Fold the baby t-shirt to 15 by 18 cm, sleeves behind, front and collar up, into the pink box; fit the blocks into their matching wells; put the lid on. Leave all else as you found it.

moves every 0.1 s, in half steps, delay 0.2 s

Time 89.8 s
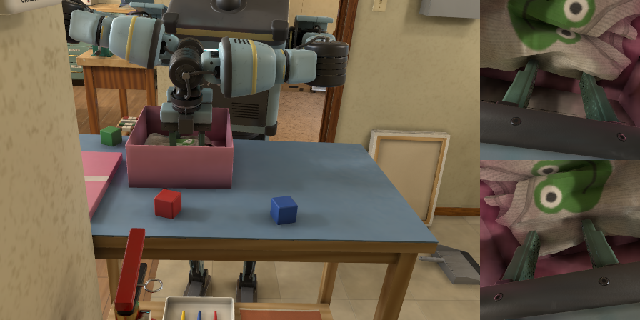C526 R473600488501600492400500495051e398531494 L475601463500599512600500505050e551544472

R498458502 L500464498e502476502
R498456502502500500504 L500462498498500500503e497470504
R495452503 L500460498496498499500
R492450500502500500505 L499456496496498501503
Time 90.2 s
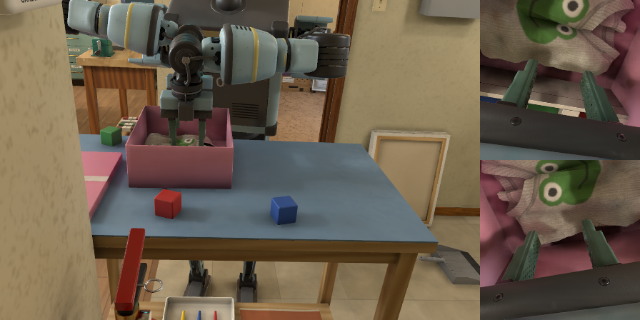C526 R473592489501600492400500495051e397527496 L475595462500599510600500505052e551539472

R487454501 L502460498498498500500
R485452501502500500504 L503456496496498499503
R485458503504500501500 L501456494496498499500
R483464503504502501505 L503456495496496499505
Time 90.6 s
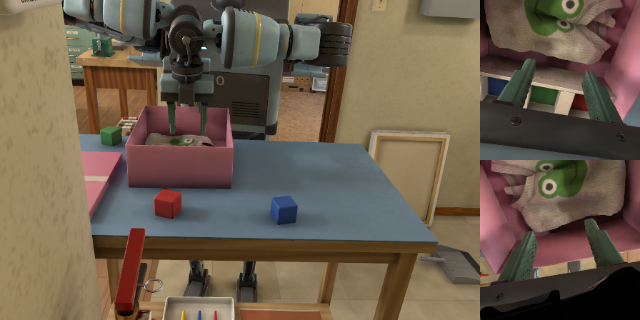C526 R471580489501600494400500495062e395521499 L475584462500600507600500507060e551534473

R477468501504500501500 L503458495496492499500
R471470502504500501504 L506460493496488499505
R465474503 L504462493496486499500e502472509
R463476502502500500504e470496526 L506462491496486499504e502472509
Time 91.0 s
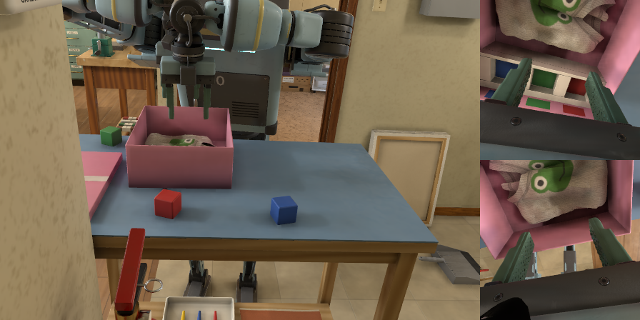C526 R467572490500600497400500495071e391519502 L476575460500600504599499511070e551529474

R463480502502500500500e470496526 L506464491498486500500e503478507
R463482500502500500503e470498524 L506466489498488502504
R461486500504500501500 L506474489498488500500
R463488500 L508474491498490500500
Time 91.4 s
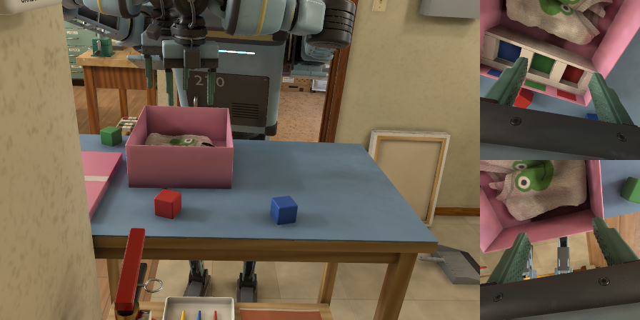C526 R459567491500600498400500496078e385518507 L477567458500600502598500522078e552523475

R467492501502500500500 L506478493498490500500
R473494501 L506482493498492500500
R484498501 L503490495498496500500
R494500501502500500503 L500496498498498500503
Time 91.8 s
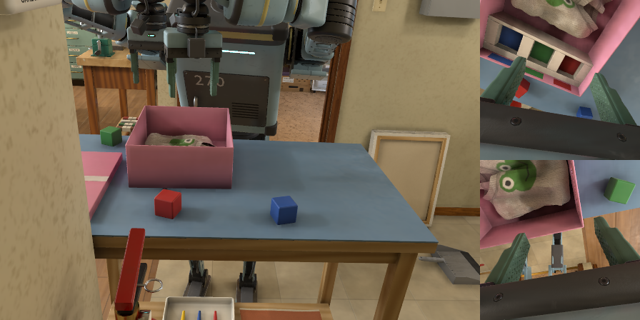C526 R451565491500600500400500496078e378519512 L478562456500600500596500529078e552520476

L500500500500500500500
hold
hold
hold
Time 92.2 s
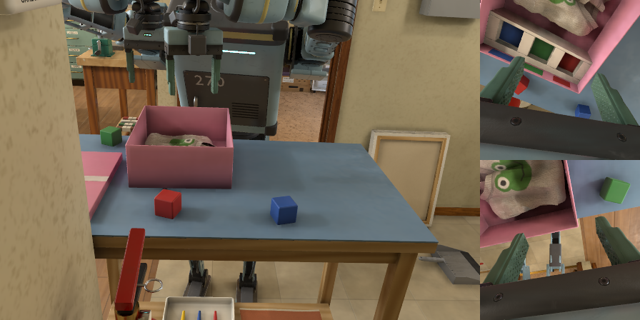C526 R449564491500600501400500496081e377520514 L479561456500600500595500530081e552519477

L499500504500492500500
L499502506500486500496
L498502510500482500500
L498504512500478500500
L496504511500476500500
